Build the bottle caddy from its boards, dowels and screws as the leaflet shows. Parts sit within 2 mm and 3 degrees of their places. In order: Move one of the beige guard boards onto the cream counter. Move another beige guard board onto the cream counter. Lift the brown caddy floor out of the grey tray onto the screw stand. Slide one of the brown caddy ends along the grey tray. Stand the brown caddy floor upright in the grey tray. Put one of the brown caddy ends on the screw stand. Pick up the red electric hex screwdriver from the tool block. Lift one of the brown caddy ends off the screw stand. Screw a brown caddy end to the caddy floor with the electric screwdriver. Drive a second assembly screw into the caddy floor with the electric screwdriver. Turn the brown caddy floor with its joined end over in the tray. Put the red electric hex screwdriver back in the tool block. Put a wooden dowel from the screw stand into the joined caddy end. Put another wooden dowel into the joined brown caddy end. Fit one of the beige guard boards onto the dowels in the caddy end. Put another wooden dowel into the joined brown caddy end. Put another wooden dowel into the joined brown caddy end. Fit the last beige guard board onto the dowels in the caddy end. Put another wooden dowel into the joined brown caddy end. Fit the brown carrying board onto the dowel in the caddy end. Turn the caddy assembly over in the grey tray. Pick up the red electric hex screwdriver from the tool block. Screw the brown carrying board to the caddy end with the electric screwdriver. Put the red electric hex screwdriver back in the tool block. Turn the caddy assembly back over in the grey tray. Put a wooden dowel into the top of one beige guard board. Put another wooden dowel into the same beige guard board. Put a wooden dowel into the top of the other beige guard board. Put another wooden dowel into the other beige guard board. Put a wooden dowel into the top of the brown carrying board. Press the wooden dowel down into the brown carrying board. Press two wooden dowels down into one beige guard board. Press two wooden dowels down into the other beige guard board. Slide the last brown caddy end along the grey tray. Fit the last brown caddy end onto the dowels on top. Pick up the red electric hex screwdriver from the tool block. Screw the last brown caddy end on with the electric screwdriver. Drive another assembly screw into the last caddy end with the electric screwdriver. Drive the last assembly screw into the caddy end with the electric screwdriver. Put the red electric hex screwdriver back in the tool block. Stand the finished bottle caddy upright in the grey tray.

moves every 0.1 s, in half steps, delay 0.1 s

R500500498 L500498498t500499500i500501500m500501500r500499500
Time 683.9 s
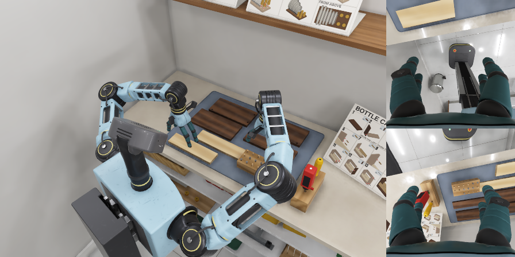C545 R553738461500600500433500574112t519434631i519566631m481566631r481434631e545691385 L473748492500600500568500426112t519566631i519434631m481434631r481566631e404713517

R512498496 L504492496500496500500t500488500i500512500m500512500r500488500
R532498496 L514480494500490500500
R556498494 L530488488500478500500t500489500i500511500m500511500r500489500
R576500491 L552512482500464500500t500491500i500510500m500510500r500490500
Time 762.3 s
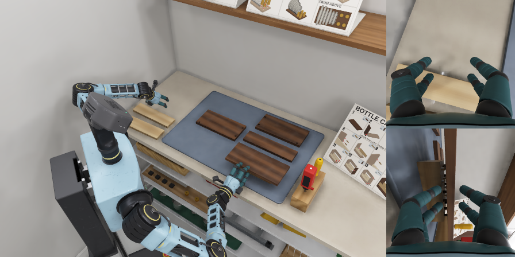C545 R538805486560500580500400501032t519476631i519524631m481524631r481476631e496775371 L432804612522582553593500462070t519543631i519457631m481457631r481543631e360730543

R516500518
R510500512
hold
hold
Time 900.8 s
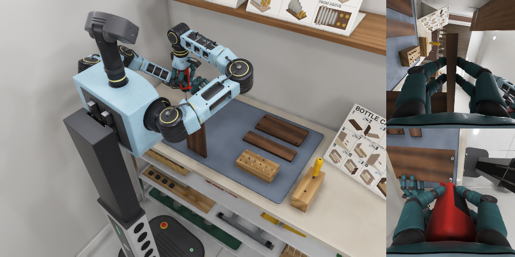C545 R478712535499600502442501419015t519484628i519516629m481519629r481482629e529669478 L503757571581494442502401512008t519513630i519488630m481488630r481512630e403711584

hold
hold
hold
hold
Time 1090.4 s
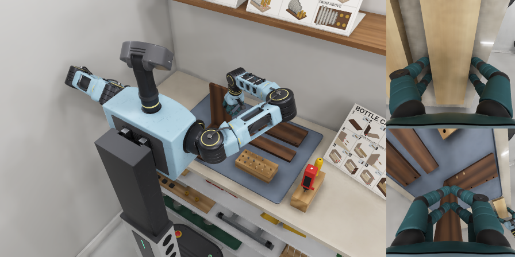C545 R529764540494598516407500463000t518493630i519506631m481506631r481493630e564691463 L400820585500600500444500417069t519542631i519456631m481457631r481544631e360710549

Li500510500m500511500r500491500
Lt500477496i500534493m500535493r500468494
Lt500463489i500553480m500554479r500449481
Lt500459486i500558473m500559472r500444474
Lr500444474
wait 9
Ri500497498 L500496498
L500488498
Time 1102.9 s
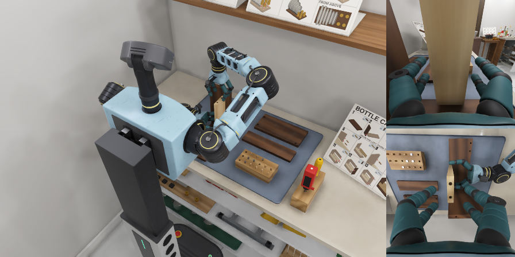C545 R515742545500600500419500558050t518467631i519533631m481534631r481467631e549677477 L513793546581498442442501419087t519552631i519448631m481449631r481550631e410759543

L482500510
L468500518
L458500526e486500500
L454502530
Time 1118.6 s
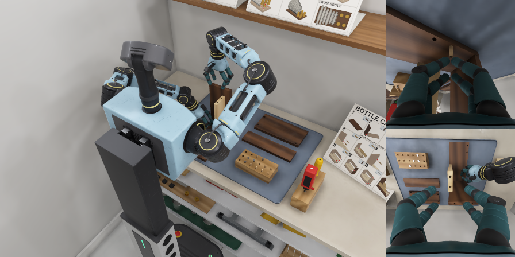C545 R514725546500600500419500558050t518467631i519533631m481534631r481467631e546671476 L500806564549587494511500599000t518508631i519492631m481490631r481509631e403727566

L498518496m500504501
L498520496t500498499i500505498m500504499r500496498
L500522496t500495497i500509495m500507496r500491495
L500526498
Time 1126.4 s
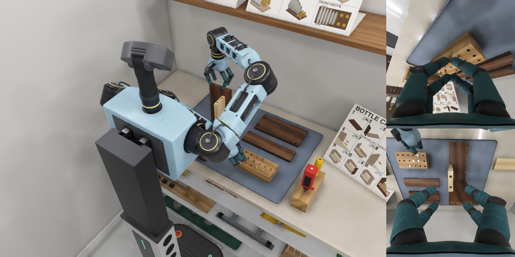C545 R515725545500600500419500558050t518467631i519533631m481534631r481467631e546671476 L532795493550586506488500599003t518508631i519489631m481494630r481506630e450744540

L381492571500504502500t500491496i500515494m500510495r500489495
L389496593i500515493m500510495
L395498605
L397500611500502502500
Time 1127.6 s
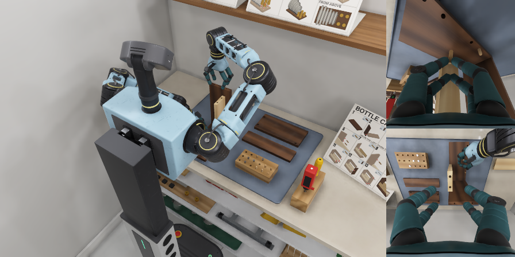C545 R514725546500600500419500558050t518467631i519533631m481534631r481467631e546671476 L493800547549587503492501600003t518509631i519489632m481493630r481506630e397727565

L504534560t500493497i500510496m500506497r500493497
L502534534t500494498i500509497m500505498r500495498
L500530514500500500500t500494497i500510496m500506497r500494497
L500520502t500493497i500512495m500508497r500492496
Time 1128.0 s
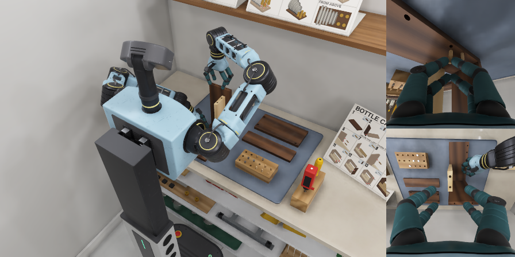C545 R514725546500600500419500558050t518467631i519533631m481534631r481467631e546671476 L494805557549587504493500600003t518508631i519489632m481494630r481506631e397726566

Lt500496498i500508496m500504498r500496498
hold
hold
Li500507497
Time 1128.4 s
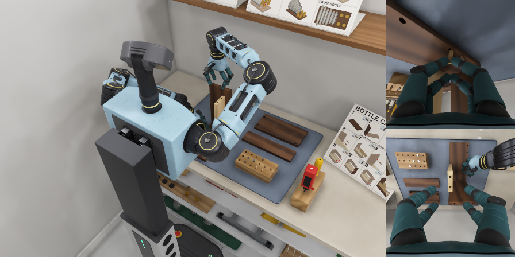C545 R514725546500600500419500558050t518467631i519533631m481534631r481467631e546671476 L494807558549587503493500600003t518509631i519489631m481494630r481506630e398727565

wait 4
L502498496
hold
hold
hold
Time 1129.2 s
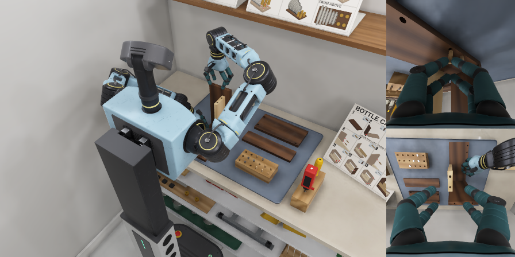C545 R514725546500600500419500558050t518467631i519533631m481534631r481467631e546671476 L494807558549587503493500600003t518509631i519489631m481493630r481506630e398728565

L498500498494500496500
L496502500490500490500
L496506500490500490500
L498508500
L500510498496500496500
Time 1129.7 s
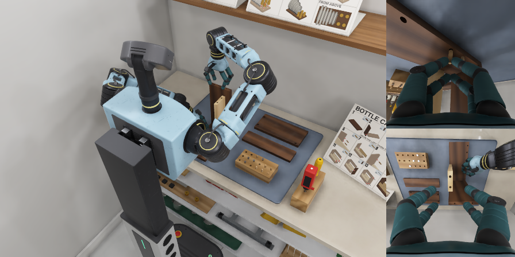C545 R514725546500600500419500558050t518467631i519533631m481534631r481467631e546671476 L494808558552585500493505600003t518509631i519489631m481493630r481506630e396727565

L500510498
hold
Lt500495498i500508497
Lt500494498i500510496m500506497r500494497
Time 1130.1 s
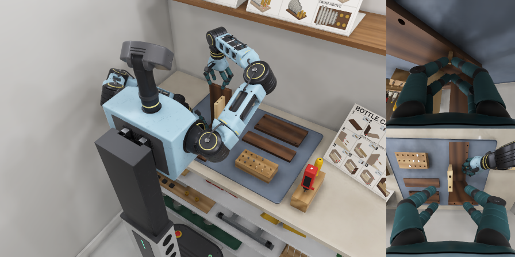C545 R514725545500600500419500558050t518467631i519533631m481534631r481467631e546671476 L494809558554584498493507600003t518508631i519489631m481493630r481506630e396728565

Li500511496m500507497r500493497
Lt500493497i500512495m500508496r500492496
Lt501492497i500514495m500509496r500491496
L500498498i500514494m500510496r500490495
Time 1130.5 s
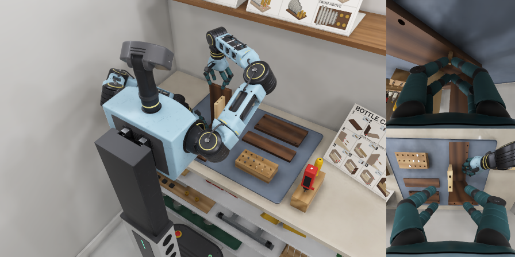C545 R514725546500600500419500558050t518467631i519533631m481534631r481467631e546671476 L494809558554584498493507600003t518508631i519489631m481494630r481506630e396728565

hold
hold
hold
Lt500495498i500509496m500506497r500494497
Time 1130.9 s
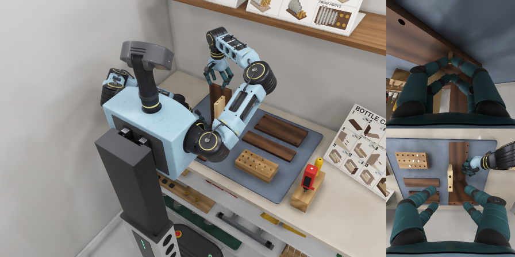C545 R514725545500600500419500558050t518467631i519533631m481534631r481467631e546671476 L494809558554584498493507600002t519508631i519489631m481494630r481506630e396728565

Lt500499500i500501500m500501500r500499500
Lt500502500i500498500m500498500r500502500
Lt500504500i500496500m500496500r500504500
Lt500507500i500494500m500493500r500507500
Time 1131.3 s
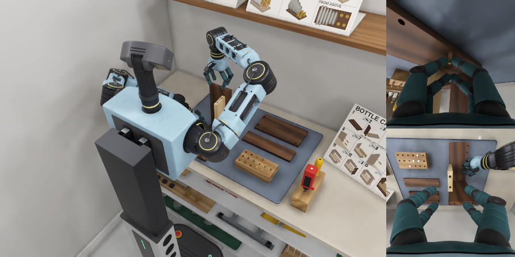C545 R514725546500600500419500558050t518467631i519533631m481534631r481467631e546671476 L494809558554584498493507600005t519509631i519488632m481493630r481507631e396728565

Li500494499m500493500
Li500499500r500505501
Lm500497501
Li500502500r500502500
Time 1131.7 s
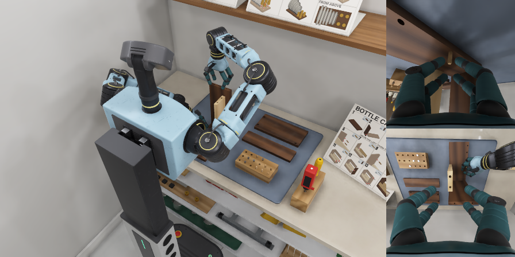C545 R514725546500600500419500558050t518467631i519533631m481534631r481467631e546671476 L494809558554584498493507600017t519515631i519483631m481486630r481513631e396728565

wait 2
L500494496
L502488496
L502480496
L502480496502502506500
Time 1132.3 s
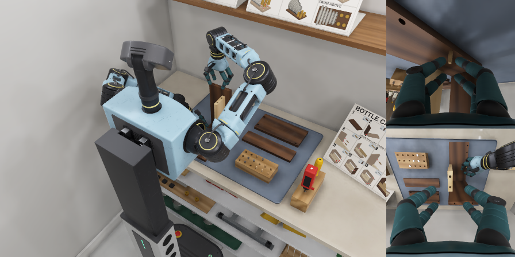C545 R514725546500600500419500558050t518467631i519533631m481534631r481467631e546671476 L494809558554584498493507600015t519516631i519484631m481485631r481515631e396728565

L504486496504506520500
L508494494506510534500
L510500494506512542500
L512502494506514546500t500494500i500505500m500506500r500496500
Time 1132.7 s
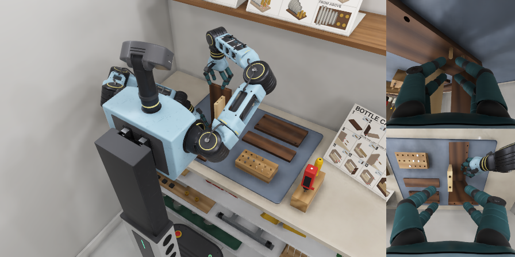C545 R514725546500600500419500558050t518467631i519533631m481534631r481467631e546671476 L494806558546589498495504600015t519516631i519484631m481485631r481515631e400726566

L510502494508514544500
L508502492506512538500t500494500i500505500m500506500r500496500
L504500494504506524500t500494500i500505500m500506500r500496501
L502502496502502512500t500494500i500505500m500506500r500496501
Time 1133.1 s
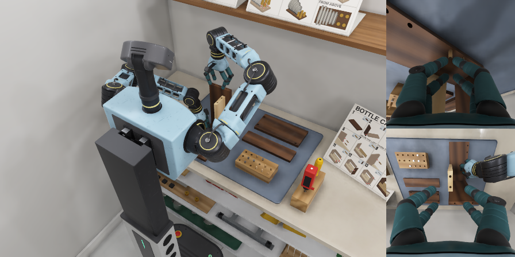C545 R515725546500600500419500558050t518467631i519533631m481534631r481467631e546671476 L495807557522597499503500600005t519510631i519488631m481490631r481512631e413724568

L500506498i500505500r500495500
L500512498i500505500r500494500
L498516498t500495497i500506497m500506497r500494497
L498520498t500494497i500508496m500509496r500492496
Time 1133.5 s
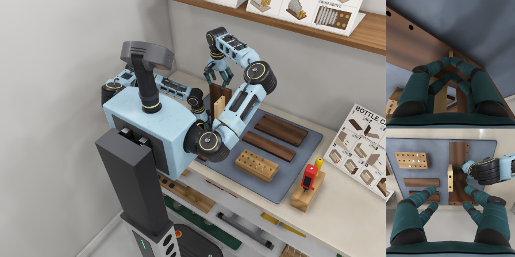C545 R514725545500600500419500558050t518467631i519533631m481534631r481467631e546671476 L496808557517599500504500600000t519506632i519492632m481494632r481508632e416725567

L498522498t500493497i500509495m500510495r500491495
L498524496i500509496
L498528496
hold
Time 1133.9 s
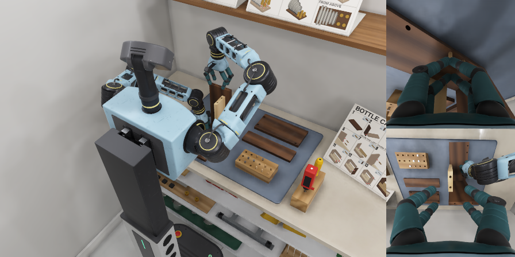C545 R514725545500600500419500558050t518467631i519533631m481534631r481467631e546671476 L496810557517599500504499600000t518504630i519493631m481495631r481507631e417726567

L498512496
L496498496
L496486496
L498478496
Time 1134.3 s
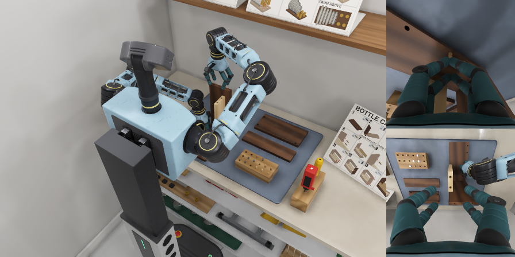C545 R514725545500600500419500558050t518467631i519533631m481534631r481467631e546671476 L496810557516599500504499600000t518503630i519493631m481495631r481507631e417726567

hold
Li500511495m500510495r500490495
L498494496t500493497i500513495m500512495r500489495
Li500514494m500513494r500488495
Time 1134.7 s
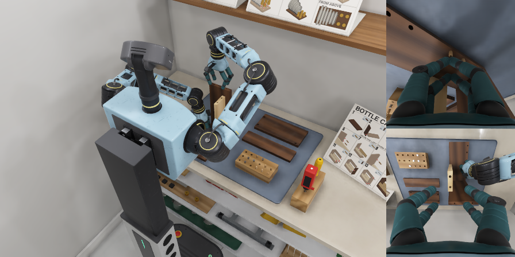C545 R514725545500600500419500558050t518467631i519533631m481534631r481467631e546671476 L496808557517599500504500600000t518503631i519492631m481495631r481507631e416725567

L500498498t500492496i500515493m500514493r500487494
hold
L494484502500496500500t500501499i500505497m500504497r500496497
L486466506498488502500t500525503i500481501m500478502r500520502
